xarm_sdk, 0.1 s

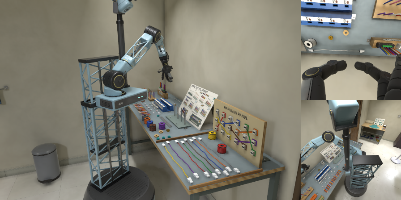R -39 820 229, 12 21 -97, -85 53 0, 20, tips 0 -23 158, 30 125 156, 0 20 160, -30 125 156. Base. Camera 1304 -1020 719, -63 72 -29, 76 65 -4
arm.set_servo_cartesian([-39.5, 819.7, 229.0, 179.7, 14.0, -122.1])
arm.set_gripper_position(110)
arm.move_thumb(0.0, -23.1, 158.1)
arm.move_index(30.3, 125.3, 156.4)
arm.move_middle(0.0, 20.0, 160.3)
arm.move_ring(-30.3, 125.3, 156.4)
base.move(0.0, 0.0, 0.0)

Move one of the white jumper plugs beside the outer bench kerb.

arm.set_servo_cartesian([-39.1, 819.2, 221.4, 179.7, 14.1, -122.2])
arm.set_gripper_position(113)
arm.move_thumb(0.0, -22.8, 158.0)
arm.move_index(30.3, 125.2, 156.5)
arm.move_middle(0.0, 20.7, 160.6)
arm.move_ring(-30.3, 125.2, 156.5)
